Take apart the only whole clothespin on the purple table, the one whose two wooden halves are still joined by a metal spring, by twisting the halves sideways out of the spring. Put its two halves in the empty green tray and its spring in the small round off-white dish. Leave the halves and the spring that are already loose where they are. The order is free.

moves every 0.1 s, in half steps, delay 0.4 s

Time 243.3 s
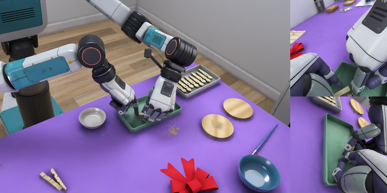C542 R493648393482598491598517496000t533578594i529610616m505529574r492526569l481528564e399617383 L514648392463592509505493600003t515468622i516437622m506464586r492469578l482468570e504622484

R502478502502500504500i500501499 L512498505500490504500
R512474505505498511500 L512498505499490506500
R520478506507498515500i500501499 L510498503500492504500
R524480506507500517500 L506500503
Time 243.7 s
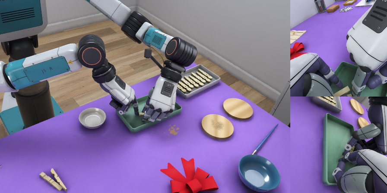C542 R493648393482598491598518496000t533578594i529611616m505529574r492526569l481528564e400617383 L515649392463592508504493600003t515468622i516437622m506464586r492469578l482468570e504622484

R520484506505500512500 L500500500
L498502500
R502498500500500502500
hold
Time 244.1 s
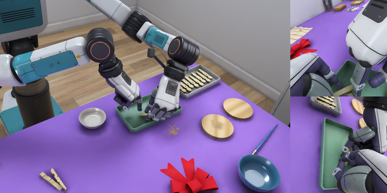C542 R495644394475597494597525498000t533578594i529611615m505529574r492526569l481528564e405612385 L517648392459591505498493600003t515468622i516437622m506464586r492469578l482468570e504622485

R500498500
hold
L502498500500498500500
L508498501500494500500
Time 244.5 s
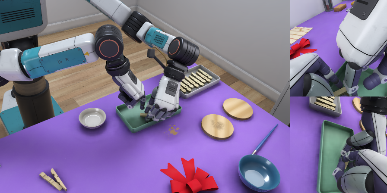C542 R497642394469595496595531499000t533578594i529610615m505529574r492526569l481528564e410608387 L517649392459591505497493600003t515468622i516437622m506464586r492469578l482468570e504622485

L510498503500492500500
L504500502
hold
hold
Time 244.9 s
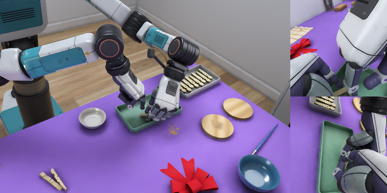C542 R497642394469595496595531499000t533578594i529610615m505529574r492526569l481528564e410608387 L517649392459591505496493600003t515468622i516437622m506464586r492469578l482468570e504622486

Lt500499500i500497500
Lt500496500i500501500
Li500501500
Lt500496500i501505499
Lt500496499i500501500
